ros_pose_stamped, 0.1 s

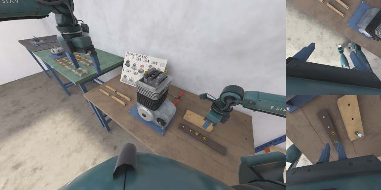R 327 -372 132, 0 -1 -100, 56 -83 1, 22. L 525 183 386, 0 0 -100, -46 -89 0, 110. Base. Head -7 43. Camera 111 -11 582, 73 -9 -68, -13 -99 0
right_pose: {position: {x: 0.3268, y: -0.3721, z: 0.1323}, orientation: {x: 0.957, y: 0.291, z: 0.000, w: 0.005}}
right_gripper: {position: 0.0220}
left_pose: {position: {x: 0.5247, y: 0.1829, z: 0.3862}, orientation: {x: -0.972, y: 0.236, z: -0.002, w: 0.000}}
left_gripper: {position: 0.1100}
base: {forward: 0.0000, left: 0.0000, turn_left: 0.000}
head: {pan: -0.127, tilt: 0.749}

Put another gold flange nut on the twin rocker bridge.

right_pose: {position: {x: 0.3072, y: -0.3908, z: 0.0823}, orientation: {x: 0.909, y: 0.417, z: 0.001, w: 0.005}}
left_pose: {position: {x: 0.5248, y: 0.1829, z: 0.3860}, orientation: {x: -0.972, y: 0.236, z: -0.002, w: 0.000}}
base: {forward: 0.0001, left: 0.0001, turn_left: 0.000}
head: {pan: -0.124, tilt: 0.749}
